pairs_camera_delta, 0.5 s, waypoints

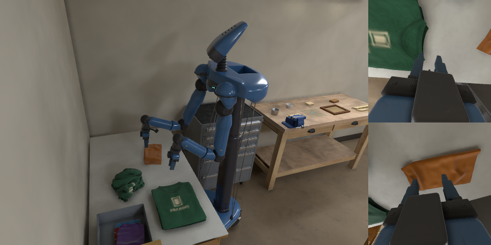R -306 174 1927, -3 88 48, -7 -48 88, 60. L -87 302 1628, -22 88 42, -25 -47 85, 32. Base. Camera 1206, 3 -88 -48

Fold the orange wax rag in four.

R: position x=-10 y=-13 z=+11 rotation rx=+0.2 ry=+0.0 rz=+0.0 | L: position x=+0 y=+0 z=+0 | base forward=+0 left=+0 turn_left=+0.0
